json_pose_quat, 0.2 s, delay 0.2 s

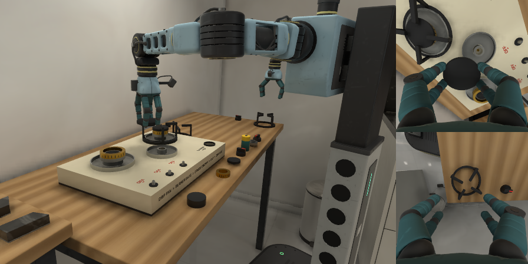R 387 -325 162, 1 0 -100, 97 25 1, 76, tips 18 -46 131, 19 46 131, -19 45 131, -19 -46 131. L 377 475 155, 0 -1 -100, -93 36 -1, 52, tips 19 33 130, 19 -35 131, -19 -35 131, -19 34 131. Base. Camera -300 988 361, 65 -71 -28, -73 -68 3
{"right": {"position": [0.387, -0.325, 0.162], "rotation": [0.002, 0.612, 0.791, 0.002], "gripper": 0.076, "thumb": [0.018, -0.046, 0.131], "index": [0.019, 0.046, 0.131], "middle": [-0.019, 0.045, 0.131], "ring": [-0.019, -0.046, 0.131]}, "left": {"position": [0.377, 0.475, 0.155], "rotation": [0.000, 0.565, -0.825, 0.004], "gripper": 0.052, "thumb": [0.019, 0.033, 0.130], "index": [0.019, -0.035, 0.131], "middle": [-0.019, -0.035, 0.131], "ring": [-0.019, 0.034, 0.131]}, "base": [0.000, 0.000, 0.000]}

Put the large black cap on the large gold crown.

{"right": {"thumb": [0.019, -0.046, 0.131], "ring": [-0.019, -0.045, 0.131]}, "left": {"position": [0.363, 0.587, 0.149], "rotation": [-0.001, 0.593, -0.805, 0.000], "gripper": 0.037, "thumb": [0.018, 0.016, 0.126], "index": [0.020, -0.007, 0.123], "middle": [-0.018, -0.006, 0.123], "ring": [-0.018, 0.006, 0.123]}}
